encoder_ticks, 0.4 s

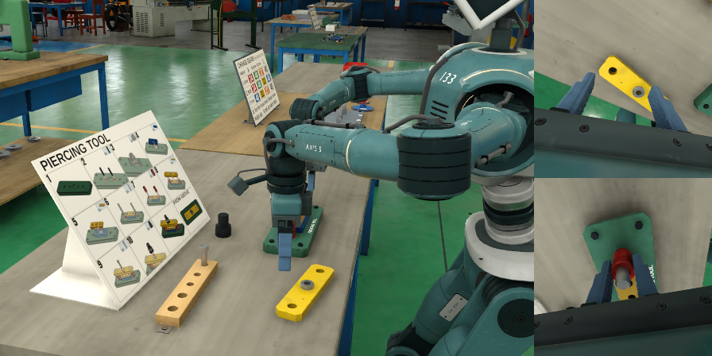R joints 80 29 -91 104 -100 87 -14, 417 -74 67, 0 0 -100, -100 -1 0, 27. L joints 104 72 -111 119 89 -82 61, 379 323 112, -1 1 -100, 26 -97 -1, 74. Torso joints 433. Base. Camera 205 1199 574, 22 -92 -34, -97 -24 3
2954,2373,1013,3235,909,3032,1886,27,3226,2873,786,3401,3066,1116,2740,74,433,0,0,2048

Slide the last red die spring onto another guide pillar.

2939,2371,1003,3227,892,3018,1883,0,3226,2872,786,3400,3066,1117,2740,74,433,0,0,2048
